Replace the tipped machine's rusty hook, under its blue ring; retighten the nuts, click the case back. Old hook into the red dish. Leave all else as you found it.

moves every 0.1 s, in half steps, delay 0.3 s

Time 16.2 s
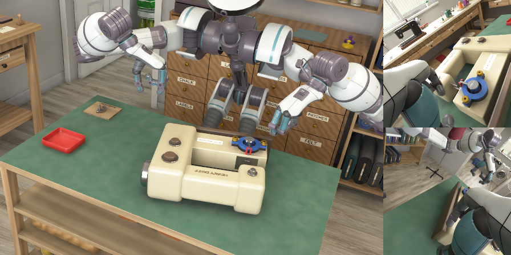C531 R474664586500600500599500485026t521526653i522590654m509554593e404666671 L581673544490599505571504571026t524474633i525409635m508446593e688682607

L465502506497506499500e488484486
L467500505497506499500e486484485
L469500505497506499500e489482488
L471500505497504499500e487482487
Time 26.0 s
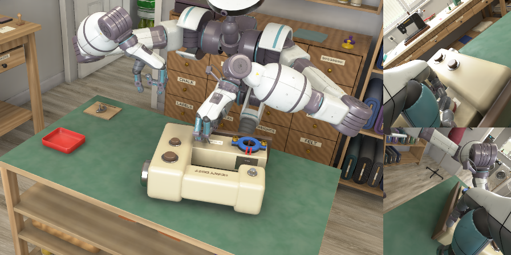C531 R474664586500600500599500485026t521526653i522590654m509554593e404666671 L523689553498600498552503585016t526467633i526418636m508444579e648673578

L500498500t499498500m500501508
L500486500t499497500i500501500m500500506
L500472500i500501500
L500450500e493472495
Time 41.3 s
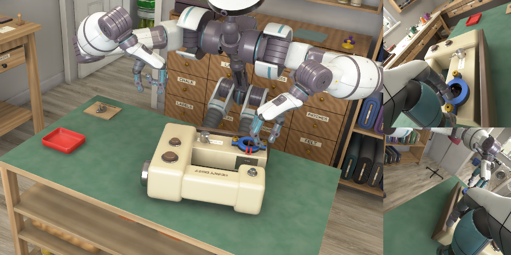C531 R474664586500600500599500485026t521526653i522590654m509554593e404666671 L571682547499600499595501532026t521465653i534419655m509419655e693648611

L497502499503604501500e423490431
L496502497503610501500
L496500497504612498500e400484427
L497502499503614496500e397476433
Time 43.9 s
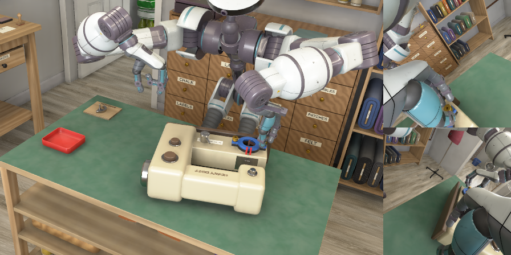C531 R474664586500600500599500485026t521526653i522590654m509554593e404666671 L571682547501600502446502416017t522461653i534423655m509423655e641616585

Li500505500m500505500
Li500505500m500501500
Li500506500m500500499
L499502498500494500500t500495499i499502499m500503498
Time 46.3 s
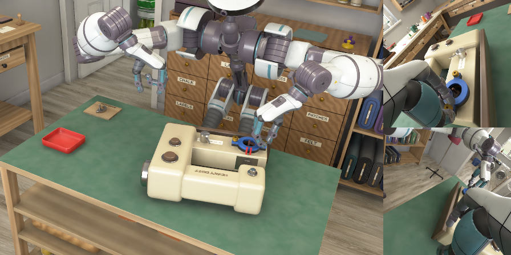C531 R474664586500600500599500485026t521526653i522590654m509554593e404666671 L570683547499600500589501546007t522458653i533431655m509431654e693646611

L501500497499408498500
L499500498499402498500
L499500498498396496500
L500500500498392496500t499487496
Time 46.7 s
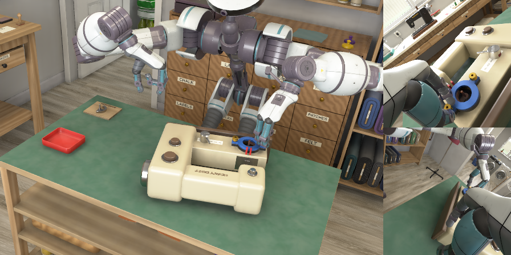C531 R474664586500600500599500485026t521526653i522590654m509554593e404666671 L570683547498600499549502587007t522458653i533431655m509431654e692649609

L500500500500388496500e397464424
L499500498501388497500e392434438
L497500499502400495500e403404459
L500500500502416495500e415384482
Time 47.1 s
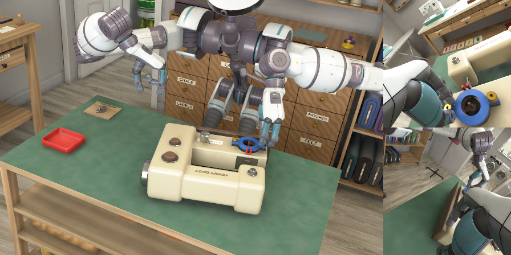C531 R474664586500600500599500485026t521526653i522590654m509554593e404666671 L570683547499600498480502598007t522459653i533432655m509432654e678645597

L500498500502428495500t500486496i499505498e428394494
L500500500501424497500e424398500
L500500500501408497500e415406500
L500498500502404499500e420422500
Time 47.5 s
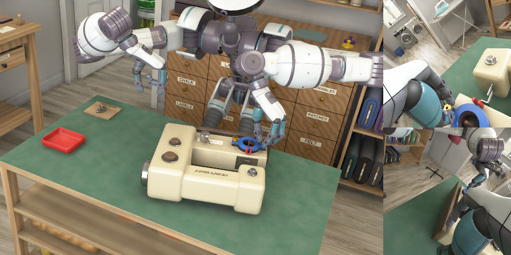C531 R474664586500600500599500485026t521526653i522590654m509554593e404666671 L570683547500600498422501563007t520459653i533433654m508432654e660629589

L499498498502418499500e438452498
L501498497502444499500e461474497
hold
L500500500500492500500
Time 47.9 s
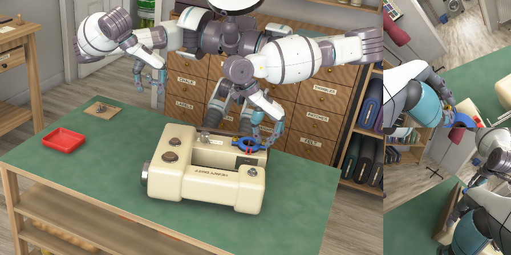C531 R474664586500600500599500485026t521526653i522590654m509554593e404666671 L570683547502600499400502509007t520459653i533432654m508432654e645611589

L500500500500500500500
hold
Lt501491498i499504499m500506498
L500498500t500497499i500501499m500502499
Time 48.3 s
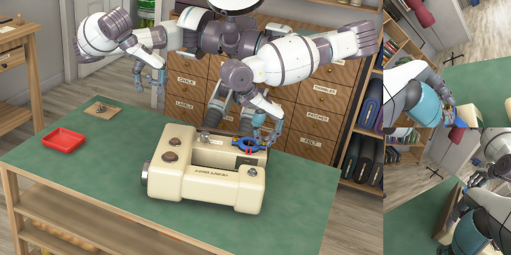C531 R474664586500600500599500485026t521526653i522590654m509554593e404666671 L571683547502600500401502484007t520459653i533432654m508431654e640608589

Lt500501500i500499500m500500499
L500498500m500499500
Li500499500m500499500
L500498500t500501500i500499500m500499500
L500498500500502500500t500502500i500497500m500497500
L500498500500520500500t500506500i500491500m500492500
L500498500500542500500t501507500i500489500m500489499
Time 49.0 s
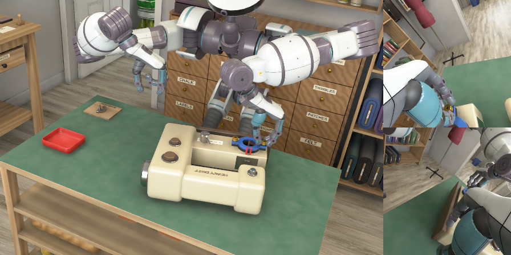C531 R474664586500600500599500485026t521526653i522590654m509554593e404666671 L571682547502600500401502484011t520461653i534430654m509429655e640608589

L500498500501572502500t501504500m500492500
L501498502501596502500t501500500e566526516
L501500502500610500500t501498500e590556515
L501502502498612501500e607580518
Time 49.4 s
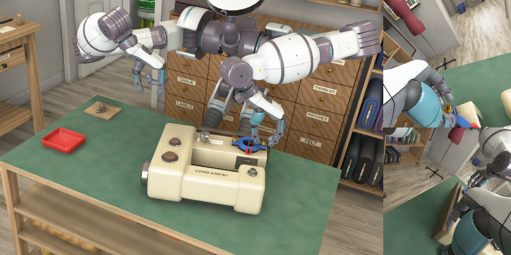C531 R474664586500600500599500485026t521526653i522590654m509554593e404666671 L570682547502600500400502503026t520467653i534421654m509420654e642608589

L500502500499612503500e615600523
L503500501499612503500m500501500e620612534
L504500500499612503500
L504500500499612503500
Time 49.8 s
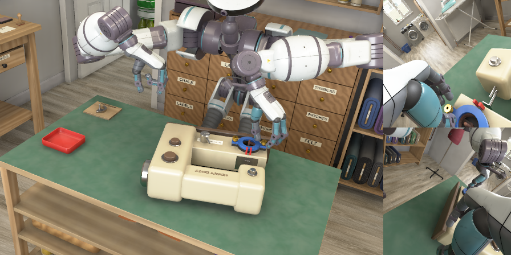C531 R474664586500600500599500485026t521526653i522590654m509554593e404666671 L570682547502600499428502570027t521466653i534419654m509418655e658617592

L503500501500610504500
L503500501500606504500
L502500499500600504500
L502500499500592504500
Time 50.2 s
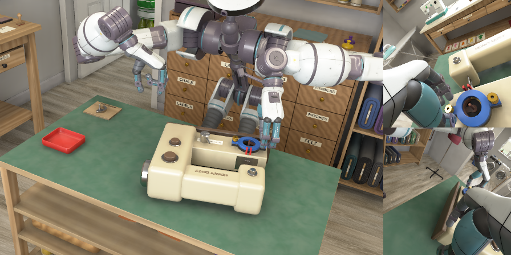C531 R474664586500600500599500485026t521526653i522590654m509554593e404666671 L571682547502600498498502600026t521466653i534419654m509419655e679635600

L500500500503588505500e531524529
L501500497503584505500
L501500497502584504500
L501502497502584504500
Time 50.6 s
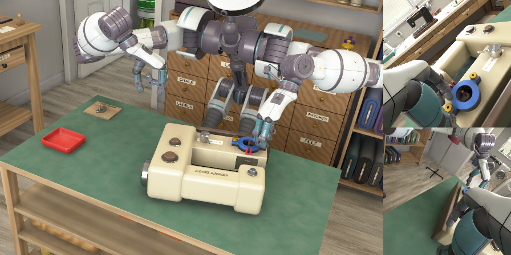C531 R474664586500600500599500485026t521526653i522590654m509554593e404666671 L571682547501600497560502580026t521466653i534419654m509419655e692646610

L499500498504586503500e479500477
L499500498504586503500
L497498499503590501500
L499502498503596501500e440490443
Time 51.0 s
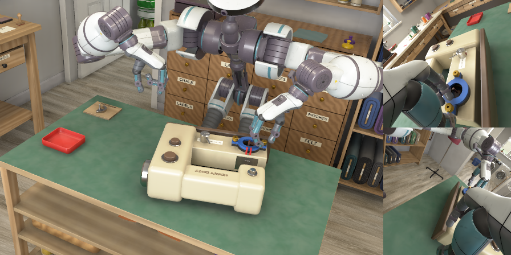C531 R474664586500600500599500485026t521526653i522590654m509554593e404666671 L571682547499600498594502533026t521466653i534419654m509419655e693648611

L497502499504604498500
L497500499504610498500
L496500500504612498500e403488428
L497500499504614498500e396478432
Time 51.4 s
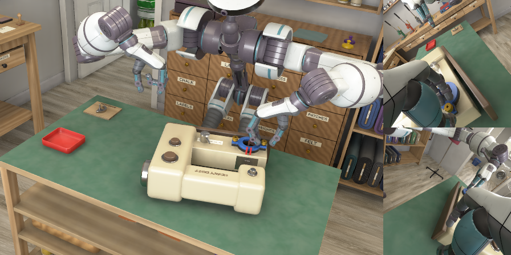C531 R474664586500600500599500485026t521526653i522590654m509554593e404666671 L571682547498600499596502470026t521466653i534419654m509419655e685647603

L497498499503614496500e395474439
L496498502501612497500e399476446
L496498502501598497500e416464462
L498500501500578496500e435436481
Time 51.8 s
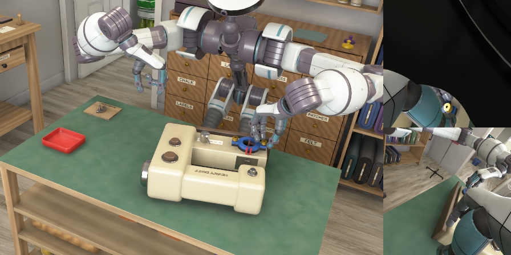C531 R474664586500600500599500485026t521526653i522590654m509554593e404666671 L571682547497600501548502412026t521466653i534419654m509419655e668645590

L498496501500564496500e446402500
L499498503500558496500e446390509
L498496501501554497500e450402512
L500500500499552498500e457420513
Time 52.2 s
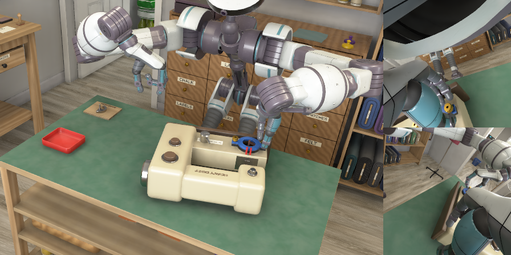C531 R474664586500600500599500485026t521526653i522590654m509554593e404666671 L570682547499600502487502401026t521466653i534419654m509419655e653638583

L502500499499540498500e469446509
L502500499499524498500
L500500500
hold
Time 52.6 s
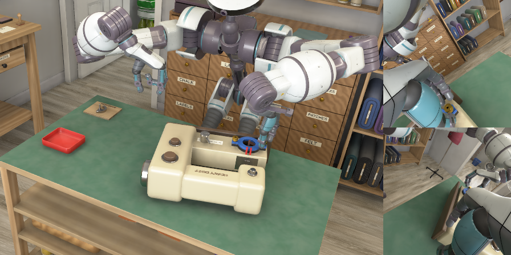C531 R474664586500600500599500485026t521526653i522590654m509554593e404666671 L570682547500600502452502412026t521466653i534419654m509419655e644619585

hold
hold
hold
hold
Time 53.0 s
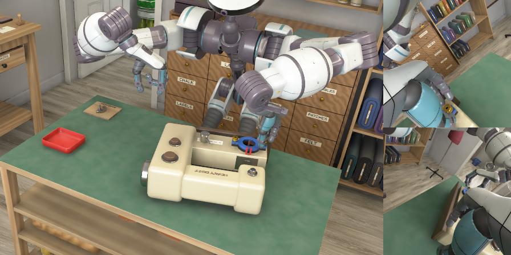C531 R474664586500600500599500485026t521526653i522590654m509554593e404666671 L571682547501600502446502416026t521466653i534419654m509419655e642616585

Lt500499500i500501500m500502500
L500502500t500496500i500504500m500505500
Lt500496500
L500502500t500496500i500504500m500505500
Lt500496500i500504500m500505500
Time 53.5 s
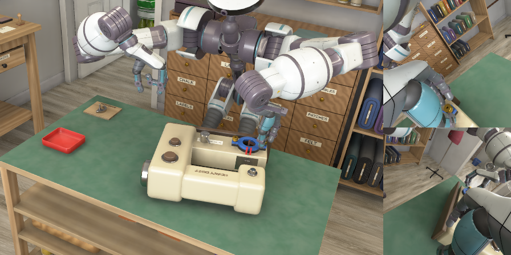C531 R474664586500600500599500485026t521526653i522590654m509554593e404666671 L571682547501600502446502416025t521465653i534419654m509420655e641616585

Lt500496500i500504500m500505500
Lt500499500i500505500m500505500
Lt500502500i500505500m500505500
Li500505500m500500499
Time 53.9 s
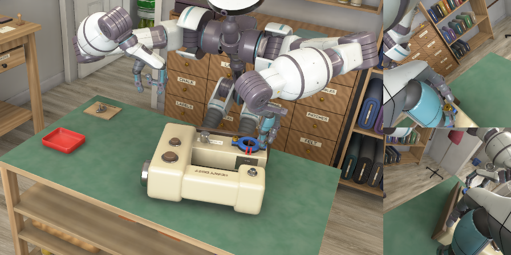C531 R474664586500600500599500485026t521526653i522590654m509554593e404666671 L571683547501600502446502416015t522460653i534424654m509427655e641616585

Lt500501500i500505500
Li500505500
L500500500500498500500t500497499i500501499m500502499
L500500500500480500500t501491498i499503498m500505499e510516497
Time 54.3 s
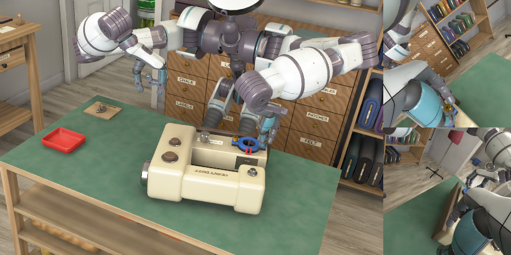C531 R474664586500600500599500485026t521526653i522590654m509554593e404666671 L571682547501600502446502416012t522462653i534430655m509429655e642616585

L500500500500456500500t501487497i498505498m500507498e523530497
L502502499500424500500t501490497i499505498m500505498e545546500
L502500499500402500500t500490497m500505498e566556507
L502502499500390500500t500489497i499507498e587568517
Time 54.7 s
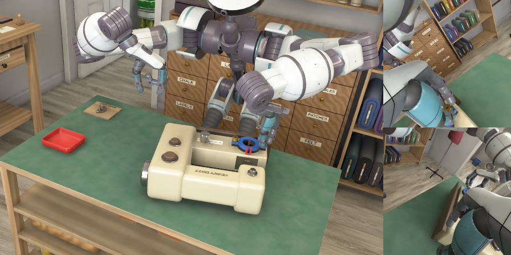C531 R474664586500600500599500485026t521526653i522590654m509554593e404666671 L570683547501600502454502411009t522460653i534432654m509430654e642617585

L502500499501386502500t500488496m499507497e598574526
L502500499499386503500t501487496i498507497e607576538
L502500499499386503500
L502500499499386503500e606558559
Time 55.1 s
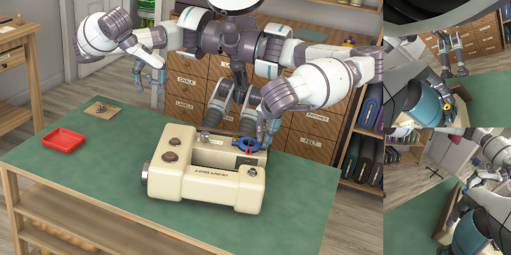C531 R474664586500600500599500485026t521526653i522590654m509554593e404666671 L570683547501600502518501402007t522459653i534432655m509430654e653627586

L502500499499388503500
L504500498497390504500
L502500499497394504500
L502500499497402504500
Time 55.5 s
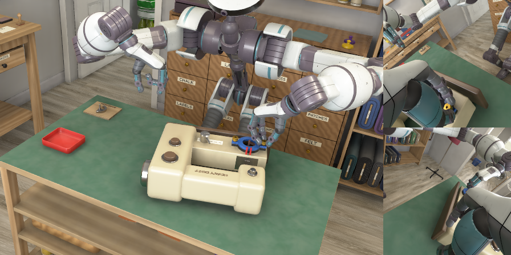C531 R474664586500600500599500485026t521526653i522590654m509554593e404666671 L570683547500600501582500443007t522458652i534432654m508431654e673639594

L502500499497412504500e550508551
L502500499497416504500
L502500499496418502500e528514529
L502500499498418501500e514530511
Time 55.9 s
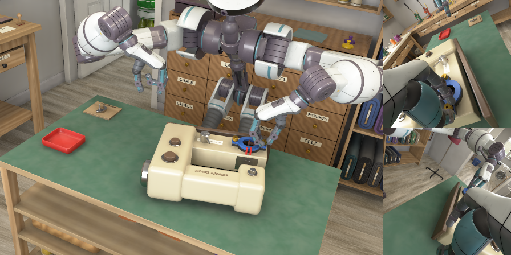C531 R474664586500600500599500485026t521526653i522590654m509554593e404666671 L570683547499600501600501510007t522458652i534431654m508431654e688645606

L501500497497418499500
L501500497497416499500e491512487
L500500500497416499500t499488497e478510473
L499500498497410499500
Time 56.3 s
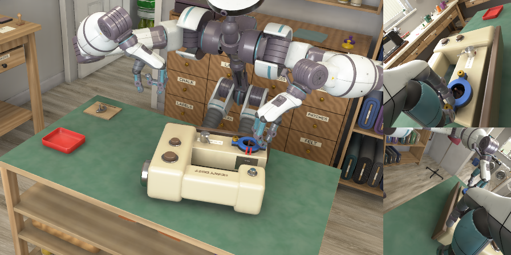C531 R474664586500600500599500485026t521526653i522590654m509554593e404666671 L570683547498600500579501562007t522458652i534431654m508431654e694647612

L499500498499404498500
L499500498499396498500
L499500498499392498500e410460429
L499500498500390496500
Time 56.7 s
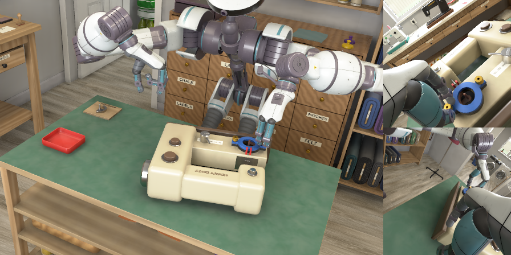C531 R474664586500600500599500485026t521526653i522590654m509554593e404666671 L570683547499600498529502596007t522459653i534432654m508431654e690649607

L499500498500388496500e392442433
L500502500502396495500e399410455
L500500500502412495500e413386479
L500498500502426495500e425388493
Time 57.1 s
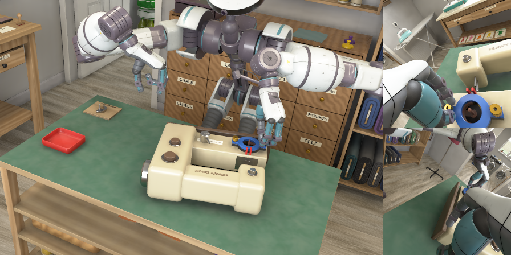C531 R474664586500600500599500485026t521526653i522590654m509554593e404666671 L570683547499600498457501590007t522459653i534432654m508432654e675643594

L502500499501426497500e426400499
L502500499501412497500e418404501
L502498499501404497500t500486496i499505499e417420499
L499498498501414497500e432444498
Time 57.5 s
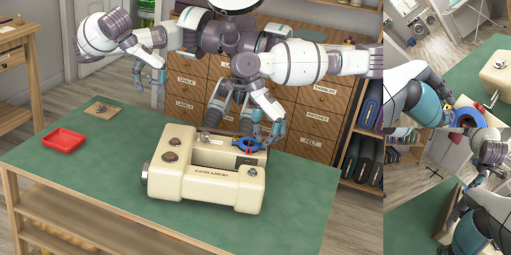C531 R474664586500600500599500485026t521526653i522590654m509554593e404666671 L570683547501600499414502550007t521459653i534433654m508431654e658625589

L502500499502438499500e456470497
L502500499502468499500
hold
hold
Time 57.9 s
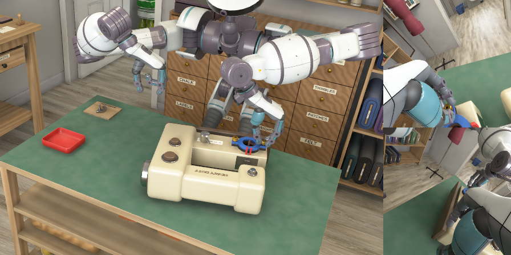C531 R474664586500600500599500485026t521526653i522590654m509554593e404666671 L570682547502600499400502493007t521459653i534432654m508431654e643610589

L502500499501500502500
Lt501488496m500506497
Lt500494499i499502499m500503499
L500498500t501500500i500499500m500499500
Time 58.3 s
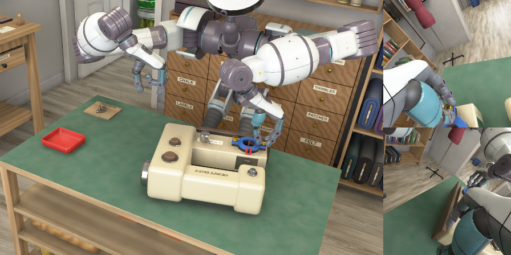C531 R474664586500600500599500485026t521526653i522590654m509554593e404666671 L570682547503600500401503484007t520459653i534433654m508431654e640608589

Lt500501500
Li500499500m500499500
Li500499500m500499500
Lt500501500i500498500m500498500
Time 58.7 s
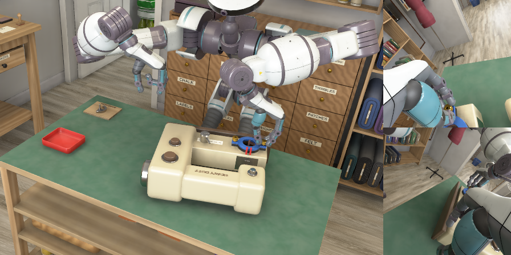C531 R474664586500600500599500485026t521526653i522590654m509554593e404666671 L571682547502600500401502484010t521460653i534432654m508430654e640608589

L500498500500516500500t500505500i500493500m500493500
L500498500500538500500t501509500i500489500m500490500e513494509
L501498502500568500500t501505500i500490500
L501498502501592502500t501501500m501496500e563526513
L501500502501608502500t500498500e589558511
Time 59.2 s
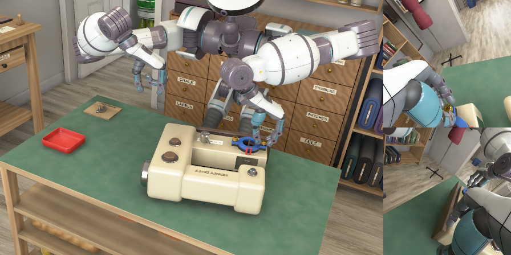C531 R474664586500600500599500485026t521526653i522590654m509554593e404666671 L570682547502600500400502491018t520464653i534427654m508425654e641608589

L503502501500612500500t500498500e606578516
L503502501498612501500e613592524
L501500502499612503500t500499500e616610531
L501500502499612503500e620614543
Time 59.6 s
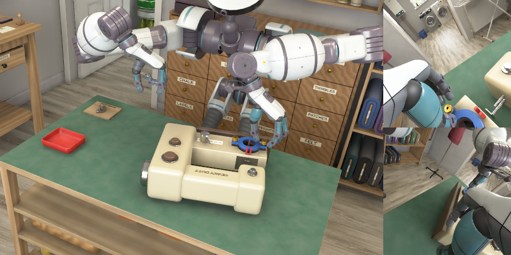C531 R474664586500600500599500485026t521526653i522590654m509554593e404666671 L570682547502600500414502552028t521467653i534419654m509419654e652612591

L504500500499612503500
L504500500500610504500
L503500501500608504500e586552569
L502500499500602504500
